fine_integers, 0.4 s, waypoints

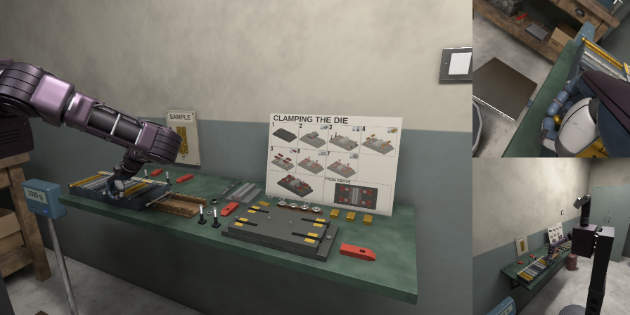R 362 -32 36, -19 2 -98, 11 99 0, 0, tips 15 31 91, 16 48 92, 5 36 62, -8 34 55, -17 33 50. Base. Camera -344 -832 469, 87 40 -29, 40 -92 -5
36203,-3193,3587,-1596,-29411,-141,0,1479,3106,9079,1575,4760,9223,522,3640,6201,-810,3397,5520,-1750,3317,5001,0,0,0

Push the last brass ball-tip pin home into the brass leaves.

36597,-3194,3574,-1483,-29373,-139,0,1471,3118,9076,1473,4792,9131,518,3652,6142,-837,3398,5459,-1728,3319,5017,4,-17,-1
